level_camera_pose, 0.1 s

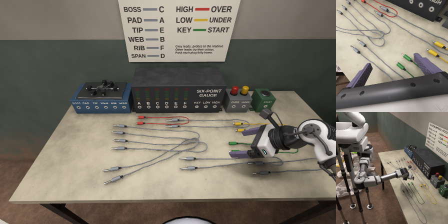R 264 486 345, -51 76 41, 62 -1 78, 110. Base. Head 20 44. Camera 1374, 0 69 72, 100 0 0
R566622336449576541562499578110 B500500500 E500500

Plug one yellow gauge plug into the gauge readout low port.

R567621338448576540561499579110
